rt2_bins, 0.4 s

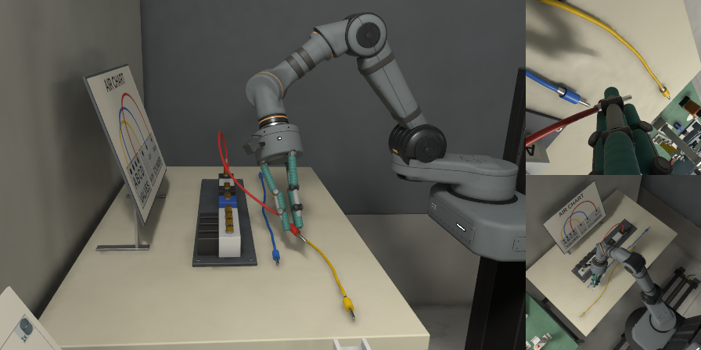R 520 106 79, -17 48 -86, -98 -1 18, 17. Camera 680 992 442, -10 -95 -28, -99 10 3

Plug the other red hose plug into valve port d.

0 150 101 160 74 89 151 254
